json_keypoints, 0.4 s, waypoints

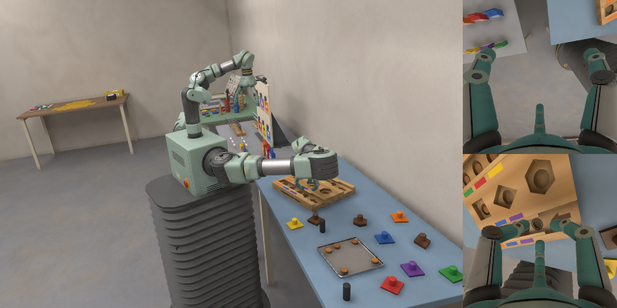R 448 -216 915, 29 21 -93, -75 -56 -36, 39, tips 0 -28 147, 23 14 147, -24 14 147. L 502 317 1215, 0 0 -100, 0 -100 0, 142, tips 0 82 147, 71 -41 147, -71 -41 147. Base. Camera -462 -1268 1648, 42 83 -37, 86 -49 -11
{"right": {"points": [414.0, -241.9, 1026.7, 470.4, -200.0, 925.2, 426.4, -232.5, 904.2], "thumb": [0.0, -27.5, 146.6], "index": [23.5, 13.9, 146.8], "middle": [-23.5, 13.7, 146.6]}, "left": {"points": [502.3, 316.9, 1335.5, 502.0, 235.7, 1215.6, 502.0, 397.8, 1215.4], "thumb": [0.0, 82.0, 146.6], "index": [71.1, -41.1, 146.5], "middle": [-71.1, -41.0, 146.5]}, "base": [0.0, 0.0, 0.000]}

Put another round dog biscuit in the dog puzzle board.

{"right": {"points": [334.7, -378.6, 1026.7, 394.5, -342.8, 924.7, 346.8, -370.8, 904.0], "thumb": [0.0, -28.0, 146.6], "index": [22.8, 13.3, 146.9], "middle": [-23.6, 13.9, 146.5]}, "left": {"points": [502.2, 316.3, 1335.7, 502.0, 235.2, 1215.7, 502.0, 397.3, 1215.6]}}
